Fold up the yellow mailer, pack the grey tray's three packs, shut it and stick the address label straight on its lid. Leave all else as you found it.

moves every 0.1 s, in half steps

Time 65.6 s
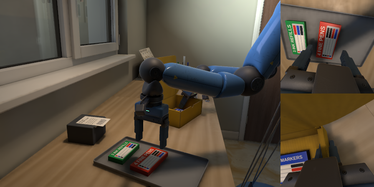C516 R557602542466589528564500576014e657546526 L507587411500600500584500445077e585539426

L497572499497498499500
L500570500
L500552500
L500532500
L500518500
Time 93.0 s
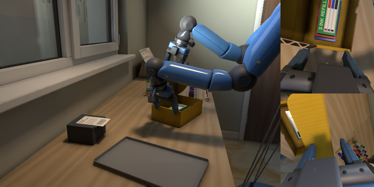C516 R539548526478596518425471560060e625527520 L530586487529589536577501436089e589540444

R538544467474502469500
R543542463493500493500
R547548461507500507500
R545556462514502515500
R537562469516502518500
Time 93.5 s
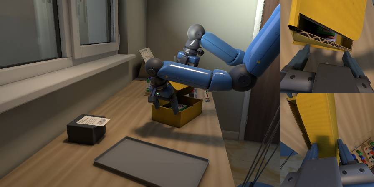C516 R551560516479596518425472561055e634534518 L530586487529589536577501436089e589540444

R529564475514500519500
R530578476514500515495
R523580483513500513500
R511560491510500512500
R507552493503500505508
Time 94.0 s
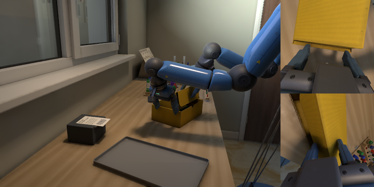C516 R557575511465589528431455556053e651543516 L530586487529589536576501435089e589540445

R514540489484502479500
R523530483467502459521
R523530483475500468500
R519536486490500488500
R514540489
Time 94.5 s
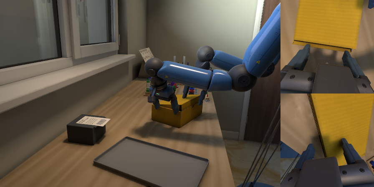C516 R563583507484598513424479562074e648542517 L530586487529589536576501436089e589540444

R507534496
R502528499
R500524500
hold
R498506501
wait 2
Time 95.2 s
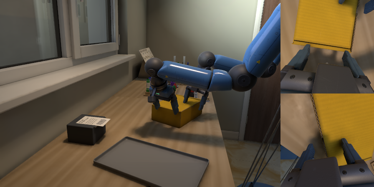C516 R563588506483598513424479562074e650542517 L530586487529589536576501436089e589540445

R500466512494500499500 L495468496506496520500
R503434527487498501507 L484426489512492537487
R507444552472498508500 L449420468507482541500
R515476576460496511513 L416442446500470538473
R516494589455496512500 L397464435502464544500
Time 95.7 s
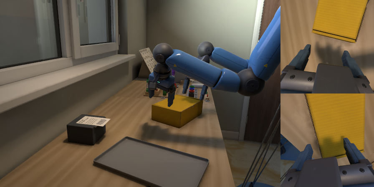C516 R565578517479598494424488563087e654544524 L519572480499591542581526447079e594543440

R514504590455496512503 L388480431504464554471
R515522580464498511500 L386488428506462562500
R520538565474498507500 L388494427507462567488
R513536536486498504500 L394512430507464564500
R505526511 L403530436507468560490
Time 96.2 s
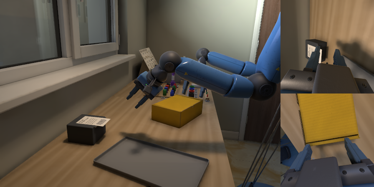C516 R569584536472589465422501563090e660546533 L489570461439571536567570475038e603546435

R499520498 L410548443506470555500
R498518497 L419558447506472551500
R499514498 L449542464502480534500
L483518485
L496504498500498504500
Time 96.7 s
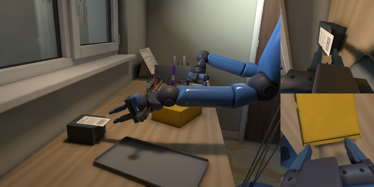C516 R569586536471589465422500563089e661546533 L472580450413543523542590489028e603546434

hold
L498502501
hold
hold
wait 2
L498502504
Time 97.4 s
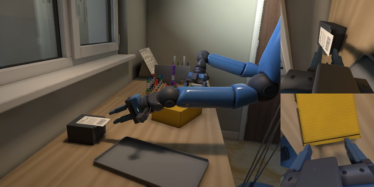C516 R569586536471589464422500563089e661546533 L473581450412542523541591489028e603546434

hold
hold
hold
L473514505
L448526511500500500497
R499512498501500497500 L446524512
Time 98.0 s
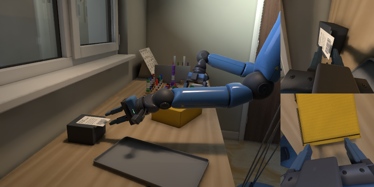C516 R569586536471589464422500563089e661546533 L467583452412542523540591489028e597544435

L461518510
L480508506
L490502504500502500475
hold
hold
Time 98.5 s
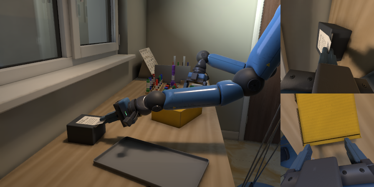C516 R569586536471589464422500563089e661546533 L462585453412542524541591489004e591542435

hold
hold
hold
L504494500
L508480497
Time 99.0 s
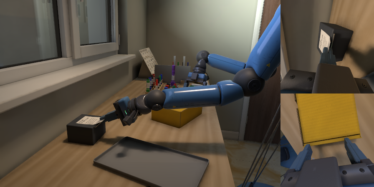C516 R569586536471589464422500563089e661546533 L462583453412542524541591489000e591542435

L511460498
L506444498
L504432500
L507426503
L524428516500502500500
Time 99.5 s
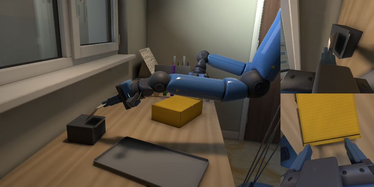C516 R569586536471589464422500563089e661546533 L465566453413542524541591489000e595544435

L549442533500506500500
L573468548500510500500
L587490559500514500500
L593500565500514500500
L593502565500514500500
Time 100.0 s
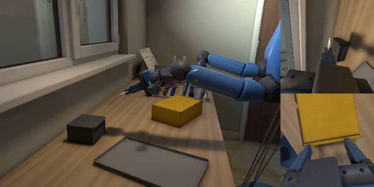C516 R569586536471589464422500563089e661546533 L488559467415542532540591485000e612548436

L593504565500514500500
L593504565500514500500
L593504565500514500500
L594504566500514500500
L594504566502516499500
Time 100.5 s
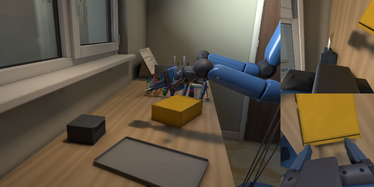C516 R569586536471589464422500563089e661546533 L514559485420543543537590480000e632550432

L593504565502516499500
L593504565500514500500
L593502565500514500500
L593502565500514500500
L592508563500514500500
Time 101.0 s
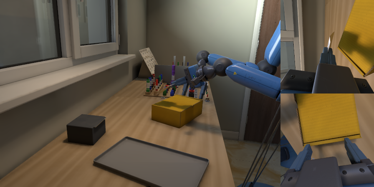C516 R569586536471589464422500563089e661546533 L540559502426543552534590475000e643548422

L581526558502514499500
L566538548502512499500
L537530529
L511514510
hold
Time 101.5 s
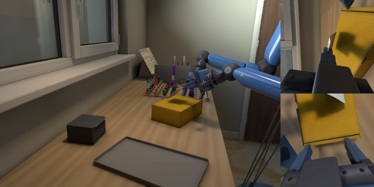C516 R569586536471589464422500563089e661546533 L552565510429542557533591473000e643546414

L498502501
L498504501
L498520501
L500538500
L502542499
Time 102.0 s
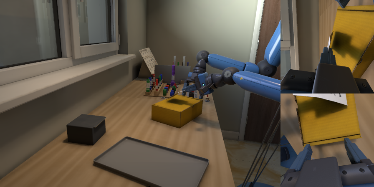C516 R569586536471589464422500563089e661546533 L552571510430542557533591473000e643546414

L502536499
L504534495
L506534494
L506532494
L507526496500500500514
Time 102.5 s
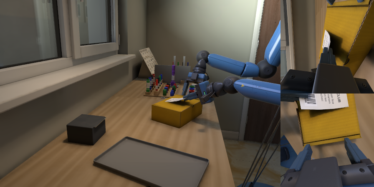C516 R569586536471589464422500563089e661546533 L554579508430542557533591474000e644546413

L503514498
hold
hold
L498502501
hold
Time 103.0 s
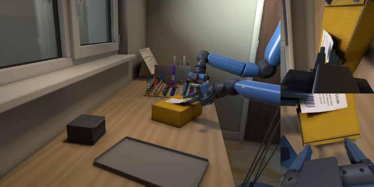C516 R569586536471589464422500563089e661546533 L554580508430542557533591474014e645546412

L500500500500500500503
L509498492
L520494483500500500503
L524486478
L522480482
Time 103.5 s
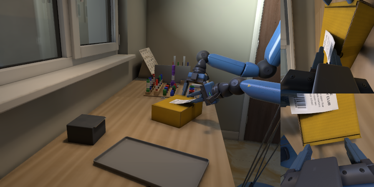C516 R569586536471589464422500563089e661546533 L559578504430542557533591474020e647544408

L512488490
hold
L498500501
hold
L498500501500500500480
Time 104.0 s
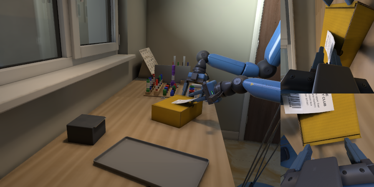C516 R569586536471589464422500563089e661546533 L560577503430542557533591474020e648543406

hold
hold
hold
hold
L497502499
R499508498
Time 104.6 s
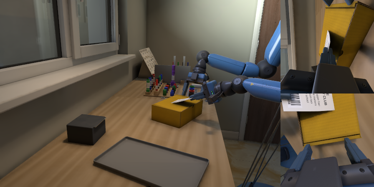C516 R569586536471589464422500563089e661546533 L560577503430542557533591474000e648543406

R489482502502500496500 L495498503
R478456502506498494460 L493494507
R461456487512498490460 L481490514
R450476470519500486460 L472488523
R442492461524500482500 L470494524
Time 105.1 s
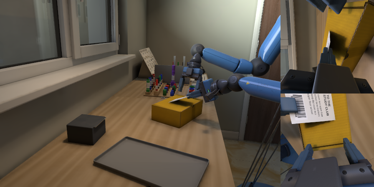C516 R563579534476592470422500562083e650543533 L557575506430542557533591474000e646545410

R441498459524500482460 L475502520
R443500458524500482470 L488512510
R443502458524500482500 L500520500
R443500455524500482500 L507522496
R439494451520502487500 L514522503
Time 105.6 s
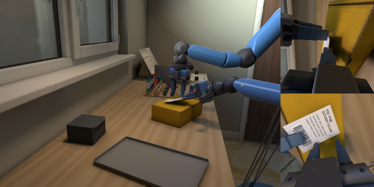C516 R546579522496600495421500562036e627530525 L553578508429542556533591474000e644546413

R467498474512502493500 L507516500
R490500492503500498500 L503506498
hold
hold
hold
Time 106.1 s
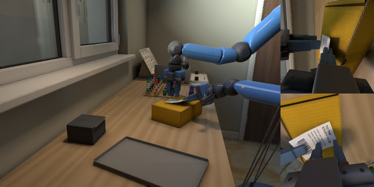C516 R541579518500600501422499562032e621524522 L554580508430542557533591474000e644546412

hold
hold
hold
hold
R503498501 L502498499
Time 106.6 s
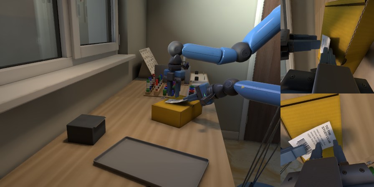C516 R541579518500600501422499562032e621524522 L554581508430542557533591474000e644546412

hold
hold
hold
L501498502502508496500
L501496502505516492500
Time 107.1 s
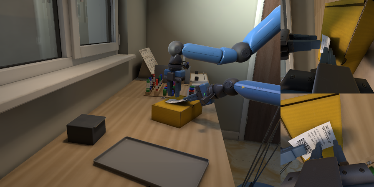C516 R541579518500600501422499562032e621524522 L554580508432543559533590473000e645546413

L502494499506520494500
L502496499507522496500
L501500502508522495500
L500500504507516496500
L501502502
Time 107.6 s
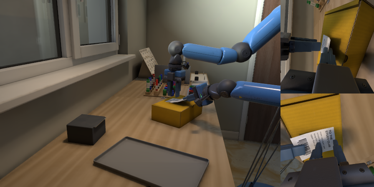C516 R542579518500600501422499562032e621524522 L554580508446542573533590473000e649546417

L500504500500502500513
hold
hold
hold
hold
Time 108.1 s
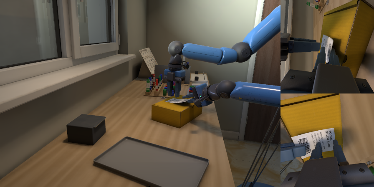C516 R542579518500600501422499562032e621524522 L554580508446542573533590473013e649546417

hold
hold
hold
R508514495500502500500
R516528488
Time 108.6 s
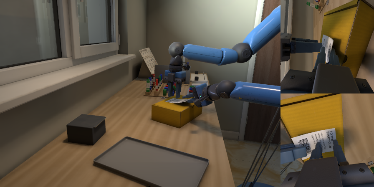C516 R543581517500600501422499563032e622525522 L554580508446542573533590473013e649546417

R514528491500502500500
R505520497
R502522499
R502526499 L503500498500500500504
R502520499 L511498488
